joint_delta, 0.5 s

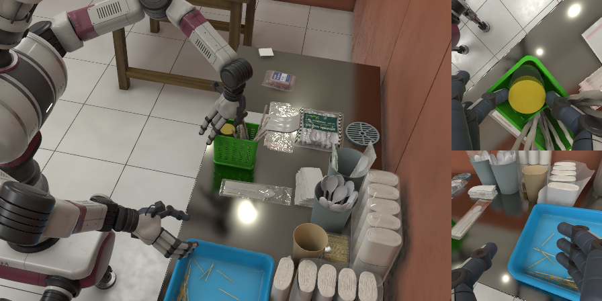R joints 125 33 28 127 -7 54 43, 600 -147 144, 83 30 -47, 34 -94 0, 81, tips 0 -50 145, 23 49 147, 0 49 146, -23 48 146. L joints 122 29 43 76 -60 -71 -105, 626 279 137, -8 7 -99, 72 69 0, 46, tips 0 33 145, 23 -81 144, 0 -30 146, -23 -81 144. Torso joints 184. Camera 802 -919 1272, -10 69 -72, 98 19 5

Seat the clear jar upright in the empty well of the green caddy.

R500500500500500500500501t500500500i500500500m500500500r500500500 L499500499500499502500497t500501500i500500500m500499500r500500500
